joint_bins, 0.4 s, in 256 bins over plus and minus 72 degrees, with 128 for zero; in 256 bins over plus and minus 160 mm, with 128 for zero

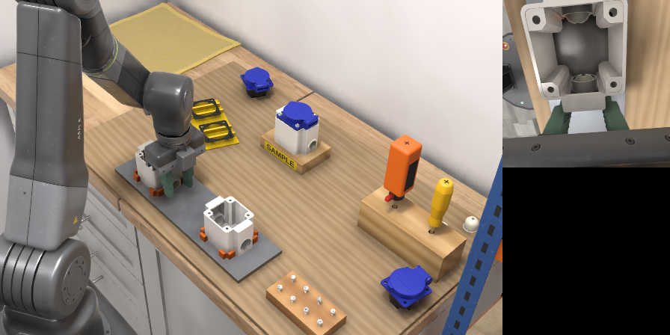R joints -32 33 108 0 38 -58, 415 149 47, 0 0 -100, 100 2 0, 37. Torso joints 487. Base. Camera -132 -690 991, 49 56 -67, 75 -66 1

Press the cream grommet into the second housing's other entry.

129 128 129 128 127 127 32 128 128 128 128
